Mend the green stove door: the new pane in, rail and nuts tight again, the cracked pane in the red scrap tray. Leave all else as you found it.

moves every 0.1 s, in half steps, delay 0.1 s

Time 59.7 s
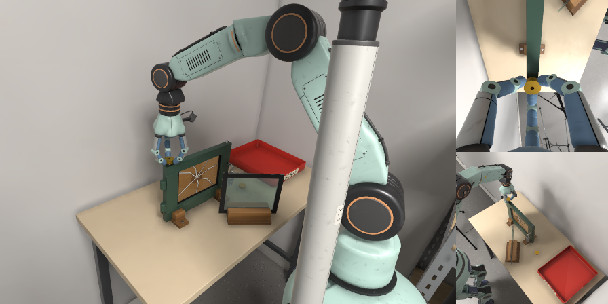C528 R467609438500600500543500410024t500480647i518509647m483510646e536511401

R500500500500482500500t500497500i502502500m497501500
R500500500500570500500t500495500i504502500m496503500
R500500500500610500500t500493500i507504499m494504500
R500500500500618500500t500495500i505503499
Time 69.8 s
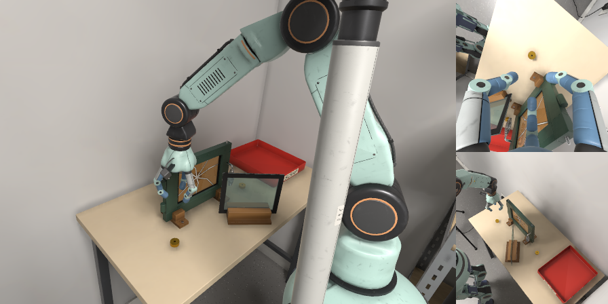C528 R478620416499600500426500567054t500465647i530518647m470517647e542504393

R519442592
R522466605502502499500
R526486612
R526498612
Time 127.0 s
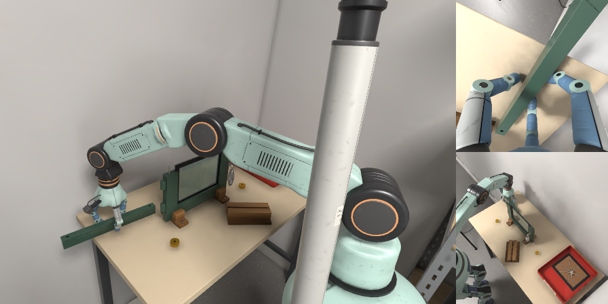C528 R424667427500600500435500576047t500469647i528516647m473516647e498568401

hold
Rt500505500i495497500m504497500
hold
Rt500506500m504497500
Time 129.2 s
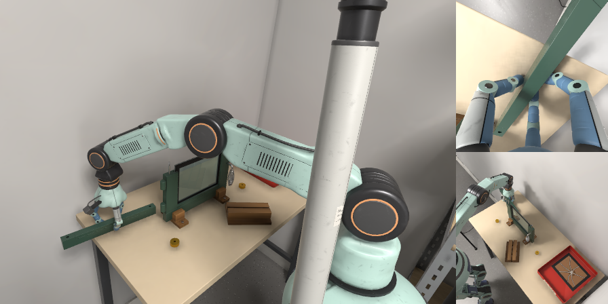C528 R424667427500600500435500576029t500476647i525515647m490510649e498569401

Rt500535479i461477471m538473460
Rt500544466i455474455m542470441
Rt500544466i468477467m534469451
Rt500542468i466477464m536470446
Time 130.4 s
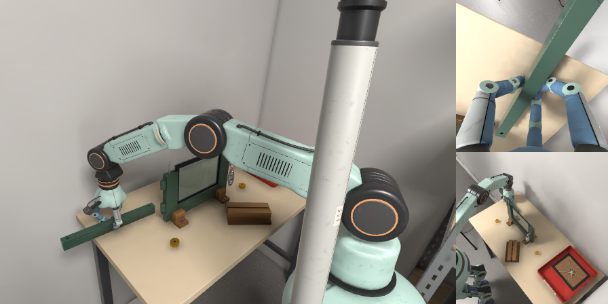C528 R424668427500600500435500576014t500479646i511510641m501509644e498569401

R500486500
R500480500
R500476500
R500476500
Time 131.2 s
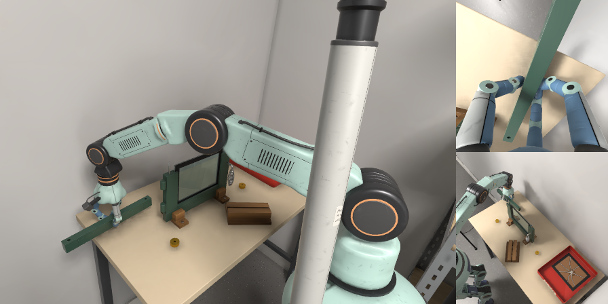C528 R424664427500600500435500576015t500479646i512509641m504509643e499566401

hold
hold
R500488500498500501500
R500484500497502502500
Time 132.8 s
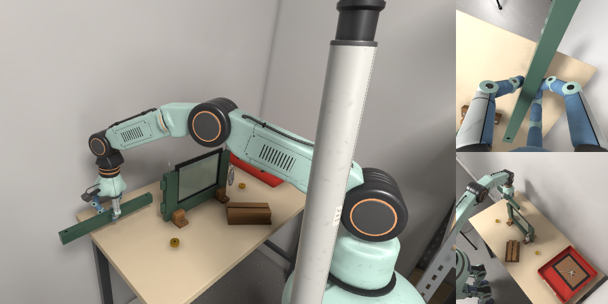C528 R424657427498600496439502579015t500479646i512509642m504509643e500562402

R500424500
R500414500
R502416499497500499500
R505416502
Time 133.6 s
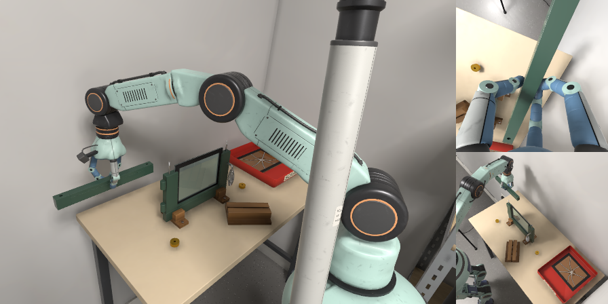C528 R425625428498600495439503579015t500479646i512509642m504509643e505546401

R536422519
R546428525
R553434530
R561446532
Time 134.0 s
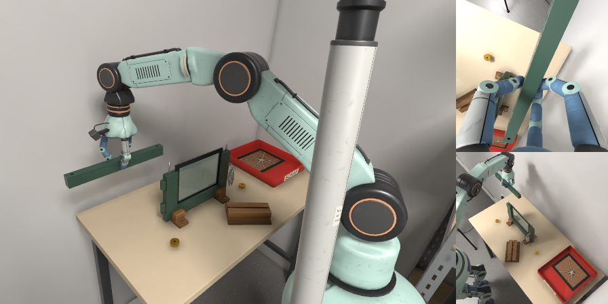C528 R434611433498600495439503579015t500479646i512509642m504509643e512534402

R568456536498500501500
R572466540
R576474542497500499500
R579482543
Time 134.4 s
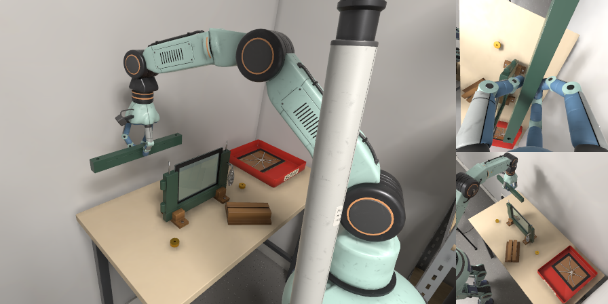C528 R449604441498600495439503579015t500479646i512509642m504509643e523523404

R579488543
R579490543
R579490543
R579492543
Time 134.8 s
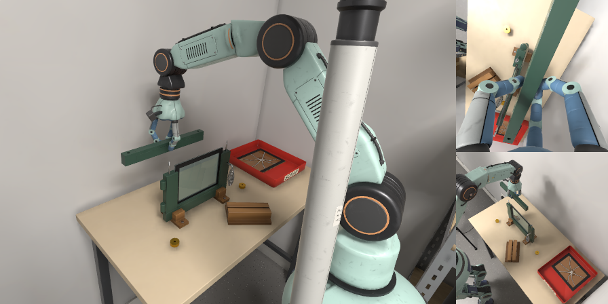C528 R466603451498600494439503579015t500479646i512509642m504509643e534515407

R579494543
R578494541
R572494538
R555496529
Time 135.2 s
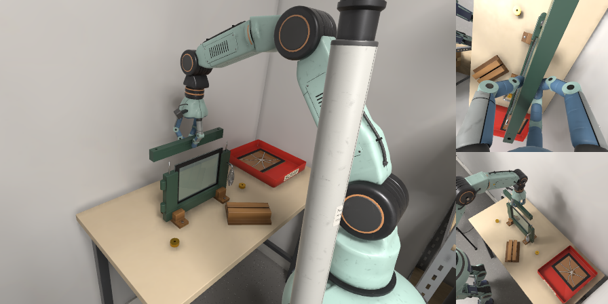C528 R483603460498600494438503579015t500479646i512509642m504509643e542511409

R533496518
R514496508
R505494502498500501500
R502492499
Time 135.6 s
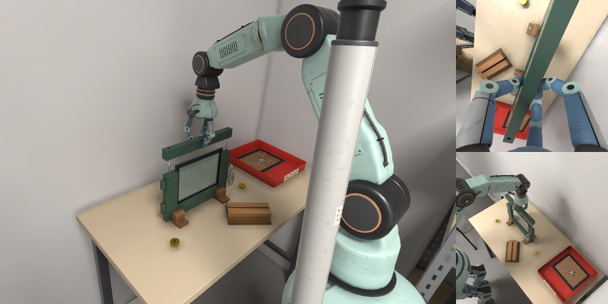C528 R489604464498600494438504579015t500479646i512509642m504509643e546510410

hold
hold
R499498498500502500500
R499506498500504500500
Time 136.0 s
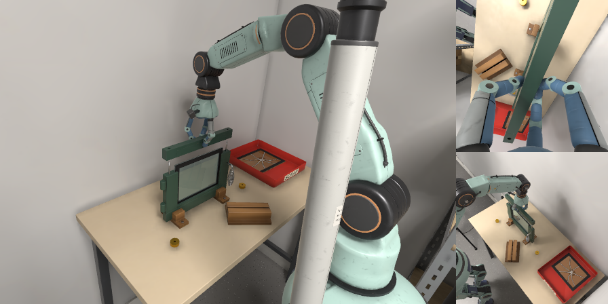C528 R489605464498600494439504579015t500479646i512509642m504509643e546510411

R499510498
R499506498
R502500499
R504496500
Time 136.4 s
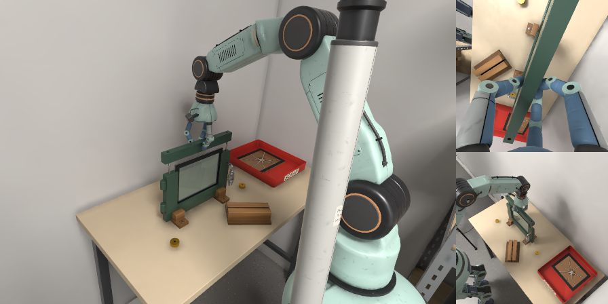C528 R489608464498600494440504580015t500479646i512509641m504509643e545511411

R504496503
R505496504
R505498504
R504498503
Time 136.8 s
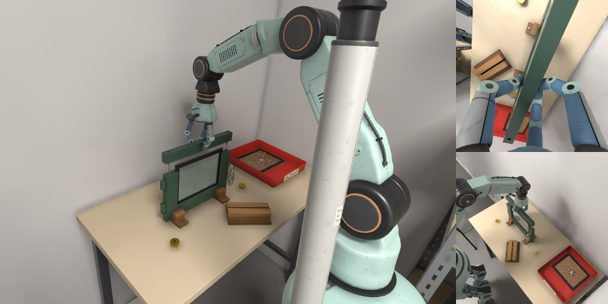C528 R489608464498600494440504580015t500479646i512509642m504509643e545511411

R502494499
R499494498
R499498498
R499500498
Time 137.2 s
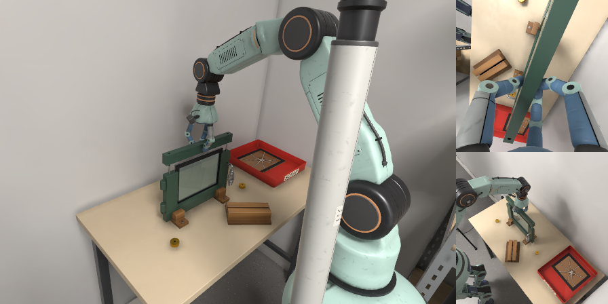C528 R489609465498600494440504580015t500478646i512508642m504509643e545511412

hold
hold
hold
R501502497
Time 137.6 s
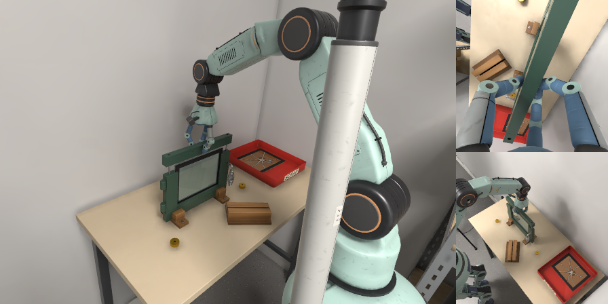C528 R489610464498600494440504580015t500478646i512509642m504509643e545511412

R501512497
R500522500
R500524500
R499520498
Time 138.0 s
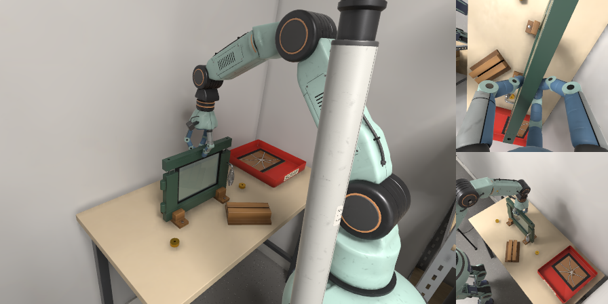C528 R489615464498600494440504580015t500478646i512508642m504509643e544512413

R501522497500500500500t500534479i470482475m529476463
Rt500513494i488493493m512489490
R499500498t500499500i500500501m499500500
Rt500496500i502501500m497501500
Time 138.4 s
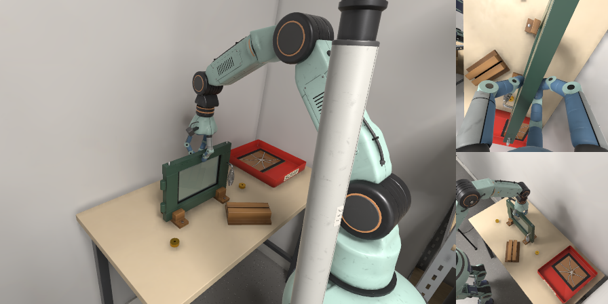C528 R489619464497600494440503580016t500478646i513509642m503510644e543514414

Rt500495500i503502500m496502499
Rt500483500i516509502m473512501
Rt500481501i518509504m464516501
Rt500489500i514507503m466509501
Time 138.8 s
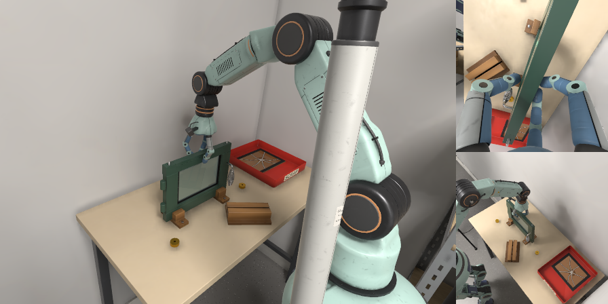C528 R489619464498600494440504580037t500466646i522514644m489516645e543514414

Rt500499500i507504502m483501501
Ri503502501m495497501
hold
hold
Ri501500500m501499500
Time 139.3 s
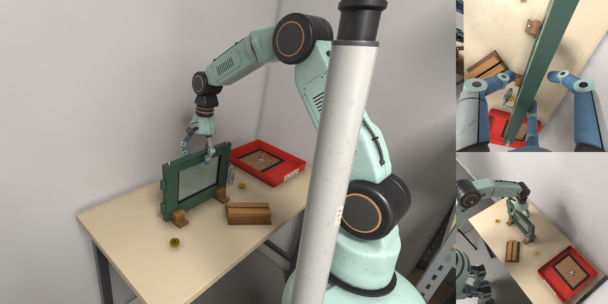C528 R489619464498600494440504580062t500461646i533519647m466520646e543514414

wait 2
R500488500
R500472500t500505500i496498500m504497500
R500452500
R501442497t500505500i496498500
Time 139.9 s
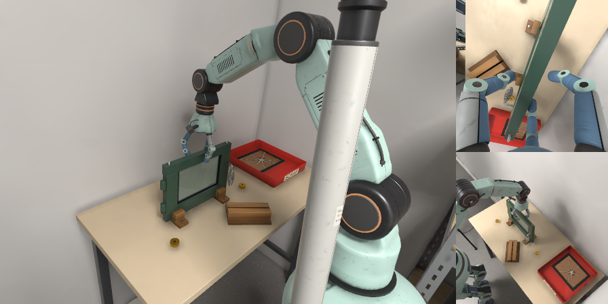C528 R489616464498600494440504580060t500462646i533519647m467519646e543513413

R496452484500492500500t500505500i496497500m504497500
R491474464500482500500t500505500i496498500m504498500
R483488436503470501500t500501500i499500500m501499500
R478496411503460501500t500508498i490494497m510494497
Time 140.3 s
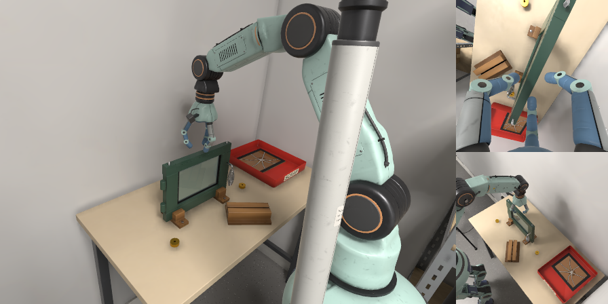C528 R488606460498600494435503576048t500469646i528516647m472516646e546509409

R475498393501452502500t500501500i499499500m501500500
R473502385502446503500t500508498i490494497m509495497
R473516385504440503500t500497501i503502501m497502501
R473536389503434501500
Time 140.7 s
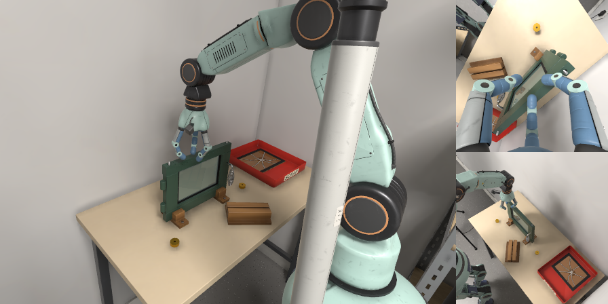C528 R483606438498600496412500548037t500473646i523513645m477514645e548503399

R475562406501430502500
R482586426501428502500m498501501
R488604450501430502500
R493614467503434501500
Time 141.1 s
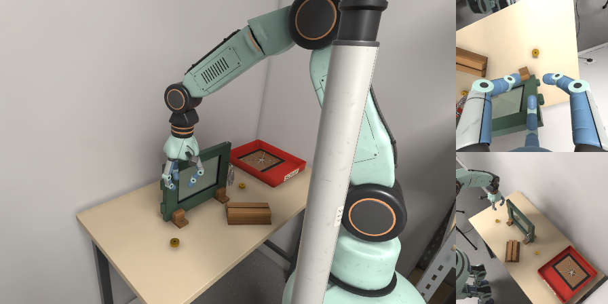C528 R478619417499600498400499497043t500470646i525515646m474515646e542504393

R496618481503438501500
R500618491501442502500
R501606497501450502500
R500588500503460501500
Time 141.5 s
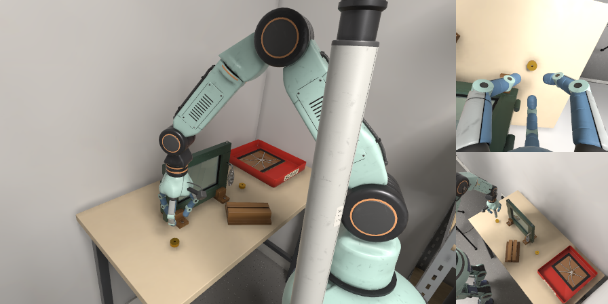C528 R477645412500600499413499451043t500470646i525515646m474515646e528515397

R500562500502474499500
R500536500500484500500
R501516502
R501504502501498502500
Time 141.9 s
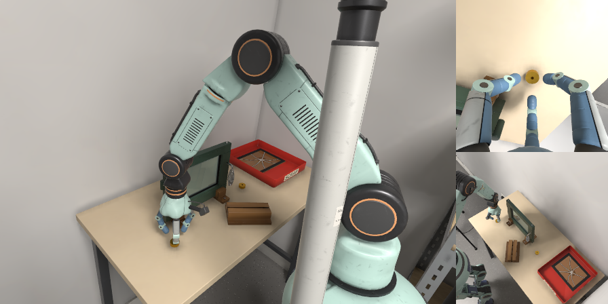C528 R477660412501600500426500432043t500470646i525515646m474515646e520524400

hold
hold
R499508498
R499518498t500504499i496497499m505497499
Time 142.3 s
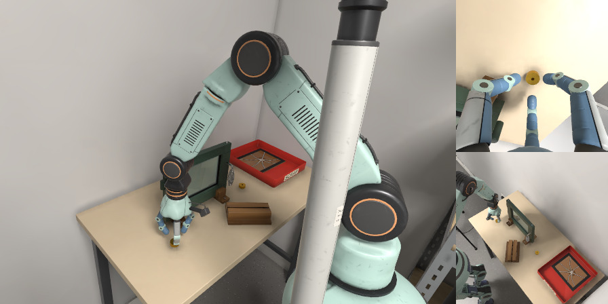C528 R477660412500600500427500432043t500470646i525515646m474515646e520524400

R498528501t500500501i501500500m501500500
R498532501t500504499i496497499m505497499
R500528500t500503501i497499501m503498501
R502518499t500511500i491495501m509495501
